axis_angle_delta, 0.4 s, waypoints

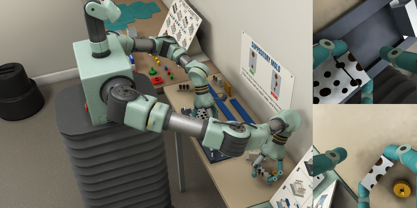R 501 -344 46, -41 -9 -91, 89 20 -42, 59, tips 0 -36 147, 34 18 147, -34 18 147. L 417 -28 59, -1 -43 -90, -1 -90 43, 53, tips 0 31 145, 34 -15 146, -33 -15 146. Base. Camera -49 -1193 1164, 16 78 -61, 96 -28 -10

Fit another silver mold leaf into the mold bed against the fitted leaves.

right position: 0.0 0.0 -0.3; gripper: 3.9; thumb: 0.0 0.6 -0.3; index: -1.3 -0.6 -0.4; middle: 1.3 -0.6 -0.4
left position: 0.1 0.4 -0.5; rotation: 0.29 -0.62 0.73 0.1; gripper: 3.9; thumb: 0.0 0.4 0.1; index: -0.7 0.0 -0.1; middle: 0.6 0.0 -0.1
base: 0.0 0.0 0.0
